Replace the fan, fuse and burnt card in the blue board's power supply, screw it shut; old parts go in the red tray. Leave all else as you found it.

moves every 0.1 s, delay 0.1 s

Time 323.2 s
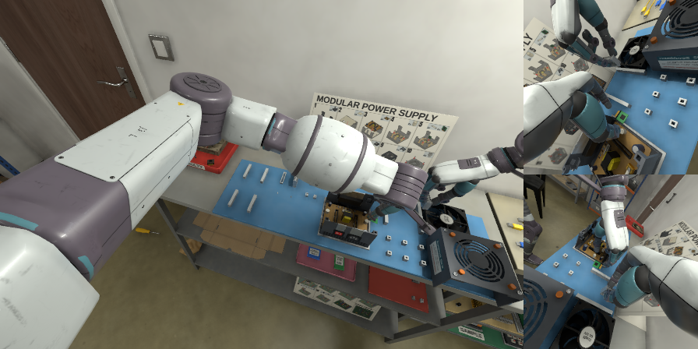C548 R626642347500600500406500534000t522545653i524575655m509556579e656592231 L590656345486598512426497433027t521475653i522410655m509446593e469571350 E514548

L504502499500481497500e514511495
L504501500500480497500e515510494
L504500500499480497500e515510494
L504500499499481498500
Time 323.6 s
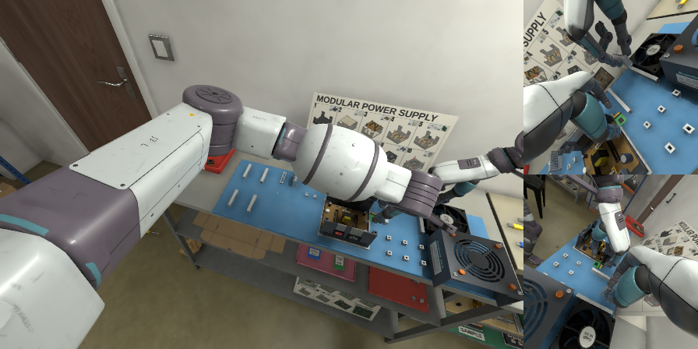C548 R626642347500600500406500534000t522545653i524575655m509556579e656592231 L592656344488599507448499415027t521475653i522410655m509446593e475575347 E514548

L503502499500482498500
L504501499500484498500
L503501500500487499500
L501501500500491500500
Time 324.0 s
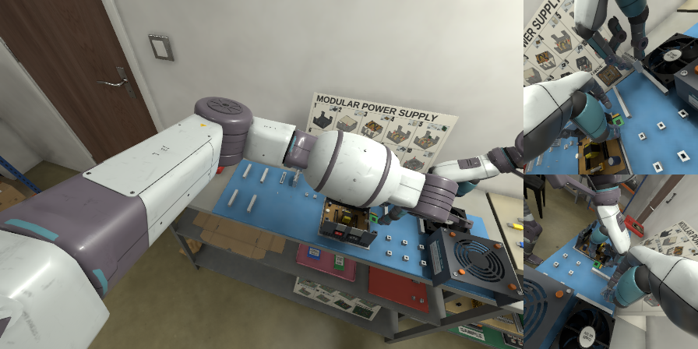C548 R626642347500600500406500534000t522545653i524575655m509556579e656592231 L593656344489599503469499405027t521475653i522410655m509446593e479580345 E514548

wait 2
L500500500500500500500
hold
Li500499500
Lt500504501i499494501
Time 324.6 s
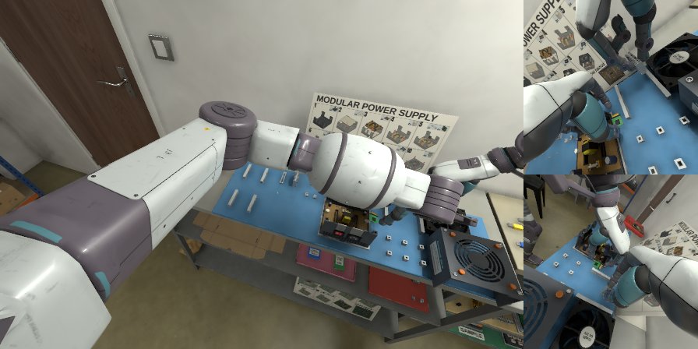C548 R626642347500600500406500534000t522545653i524575655m509556579e656592231 L593656344489599503472499404027t521475653i522410655m509446593e481581344 E514548

Lt500516502i499481501
Lt500525501i499474500
Lt500532498i500470497
Lt500524497i501479497
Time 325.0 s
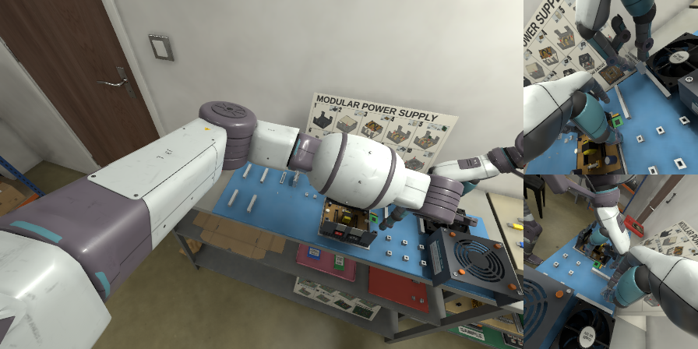C548 R626642347500600500406500534000t522545653i524575655m509556579e656592231 L593656344489599503472499404066t521500655i521381655m509446593e480581344 E514548

hold
hold
hold
L500507501t500499500i499502500
L499513501t500496501i499505501e500504498
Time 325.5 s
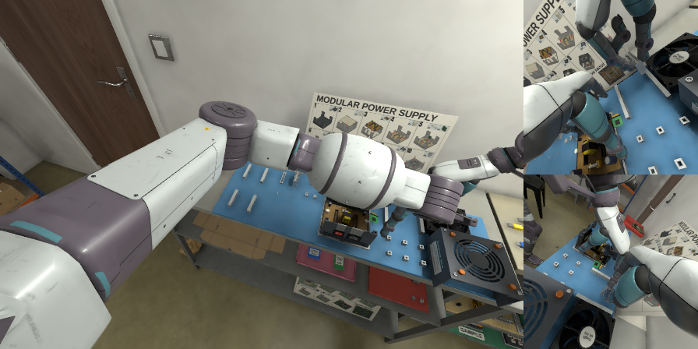C548 R626642347500600500406500534000t522545653i524575655m509556579e656592231 L593656344489599503472499404084t521513652i522372653m509446593e480581344 E514548

L499517501t500492501i499507501e500505498
L499513501t500490501i500506500
L499509500t500489500i500505498
Lt500490500i500502498
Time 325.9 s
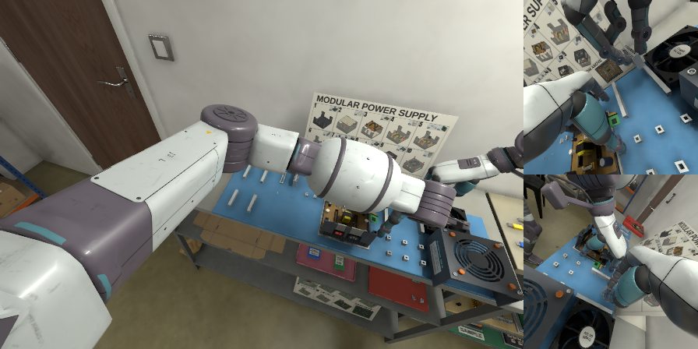C548 R626643347500600500406500534000t522545653i524575655m509556579e656592231 L593662344489599502472499404066t522503653i521387657m509446593e481583343 E514548

L500500500t500490500
Lt500490500i500503499
Lt500490497i500507500
Lt501490490i500510496
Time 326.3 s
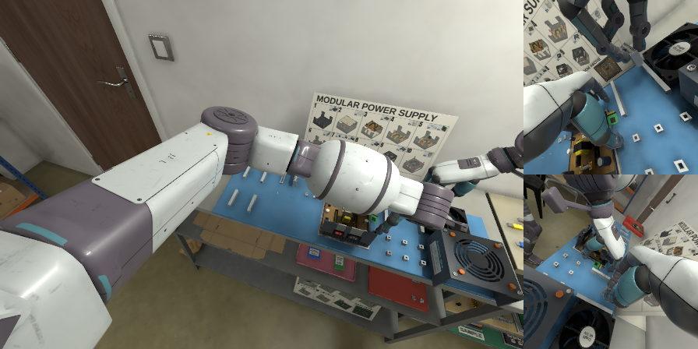C548 R626643347500600500406500534000t522545653i524575655m509556579e656592231 L593663344489599503472499404052t522491653i521390655m509446593e481583343 E514548

Lt502489484i501510490
Lt502492484i502509485
Li503508485
Lt500497495i501503492
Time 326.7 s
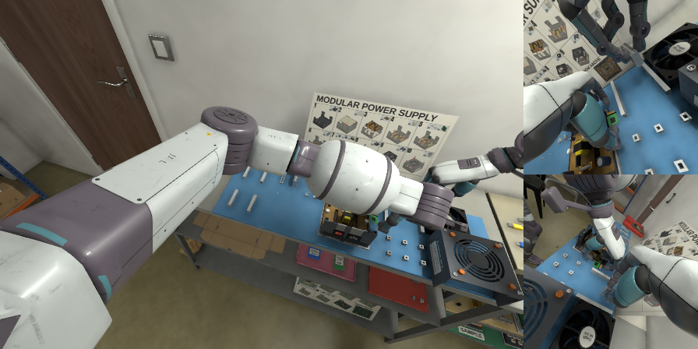C548 R626643347500600500406500534000t522545653i524575655m509556579e656592231 L593663344489599503472499404031t524477636i523405642m509446593e481583343 E514548

Lt500498498i500499500
L500500500501500501500t500496499i499500503m500500498
L500500500501500503500i500502502m500500496
L501499500501500504500
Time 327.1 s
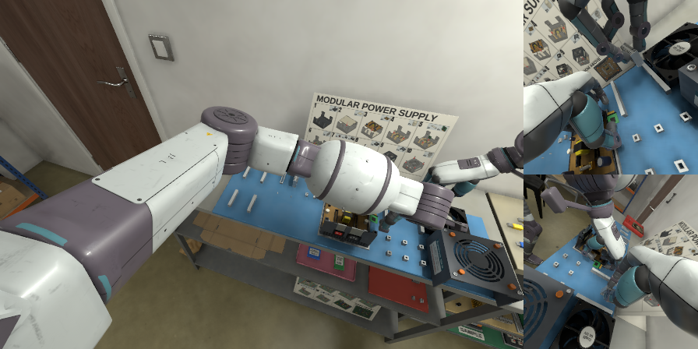C548 R626643347500600500406500534000t522545653i524575655m509556579e656592231 L593663344488599503472500404027t524474633i524406639m509446592e482583343 E514548

L501499500501500504500i500502499m500500496
L501499499501500503500m500500496
L501500500501500503500m500500496
L501500500501500504500t500503500i500498498m500500506
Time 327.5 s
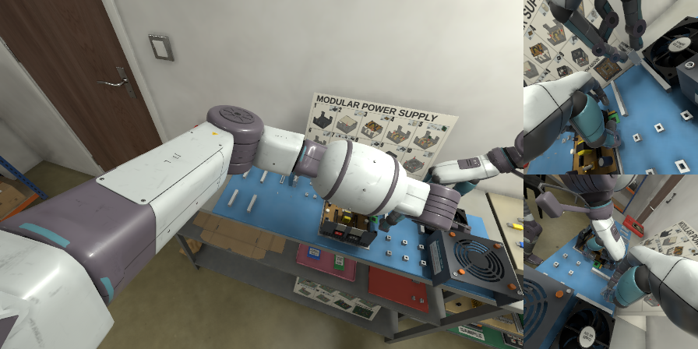C548 R626643347500600500406500534000t522545653i524575655m509556579e656592231 L593662344483599505472500404024t524472633i524409638m509446586e485582342 E514548

L500500500501500504500t500502500i499497500e507505496
L501499500501500504500t500499500i500499500m500500505e505510495
L501500500501500504500i500501501m500500497e504511495
Li500502500
